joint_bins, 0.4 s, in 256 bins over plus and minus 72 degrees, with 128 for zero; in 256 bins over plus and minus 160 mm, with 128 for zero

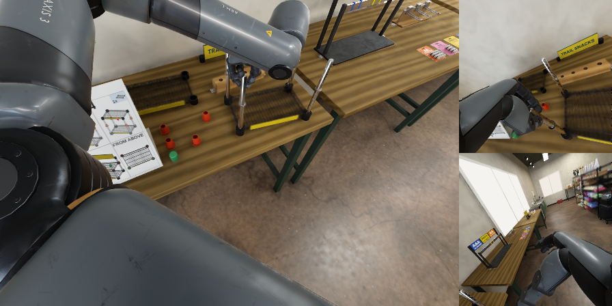R joints -9 41 47 131 -115 76 -114, 465 -345 411, 59 61 -53, 72 -70 0, 96, tips 17 -13 122, 29 106 123, 6 107 125, -18 107 121. L joints 96 63 -101 113 77 -98 148, 568 228 241, 3 0 -100, -19 -98 -1, 6, tips 15 -35 123, 24 -55 124, 6 -58 124, -14 -43 57. Torso joints 752. Base. Camera 109 32 642, 47 25 -85, 47 -88 0

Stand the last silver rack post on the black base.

128 128 128 127 128 128 128 255 128 128 128 128 128 128 128 128 128 128 128 128 127 155 118 151 88 173 63 0 128 128 128 128 128 128 128 128 128 128 128 128 127 128 128 128
